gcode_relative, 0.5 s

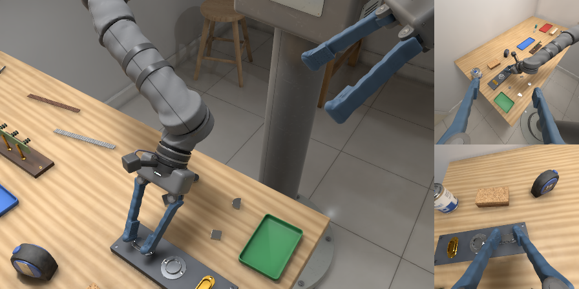R 640 66 45, 64 7 -76, 10 -99 0, 29. L 424 265 383, 56 -48 -68, -73 -67 -12, 124. Camera 846 442 692, -54 -47 -70, -66 75 0

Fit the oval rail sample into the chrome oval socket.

T1 G91 G1 X0.5 Y-0.7 Z-4.1 A0.0 B0.0 C0.0 S26.9
